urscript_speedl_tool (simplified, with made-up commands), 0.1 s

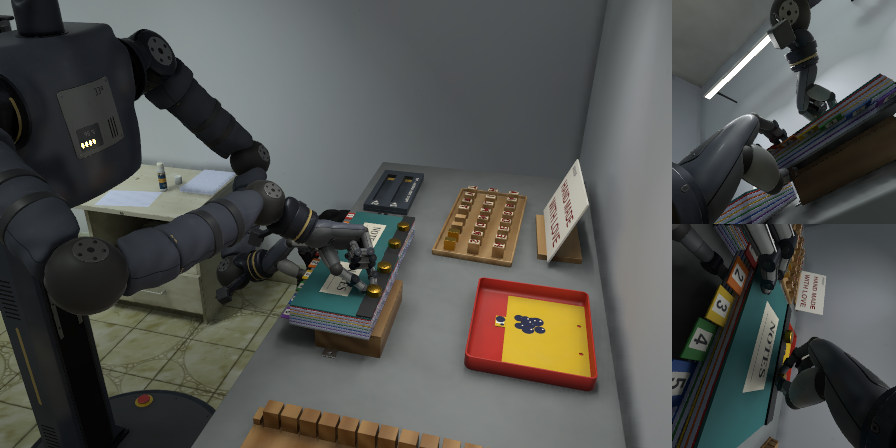R 41 547 853, 49 71 -50, 71 0 70, 0, tips 17 43 120, 17 65 124, 7 45 62, -10 43 56, -22 42 51. L -26 584 987, 93 20 -30, -19 98 6, 35, tips 15 -23 124, 23 -73 125, 6 -73 124, -11 -43 56, -22 -42 51. Base. Camera 1433, -1 45 89, 100 2 0

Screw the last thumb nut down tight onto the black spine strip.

right: speedl(in_tool([-0.001, 0.011, 0.007, -0.06, 0.02, -0.03]), a=5)
right: rq_move(255)
right: set_thumb([-0.020, -0.193, 0.081])
right: set_index([-0.030, 0.192, 0.091])
right: set_middle([0.000, -0.005, 0.022])
right: set_ring([0.000, -0.001, 0.022])
right: set_little([0.005, -0.005, 0.025])
left: speedl(in_tool([0.000, 0.000, 0.000, 0.00, 0.00, 0.00]), a=5)
left: rq_move(203)
left: set_thumb([0.000, 0.000, 0.000])
left: set_index([0.000, 0.000, 0.000])
left: set_middle([0.000, 0.000, 0.000])
left: set_ring([0.000, 0.000, 0.000])
left: set_little([0.000, 0.000, 0.000])
set_base([0.000, 0.000, 0.00])
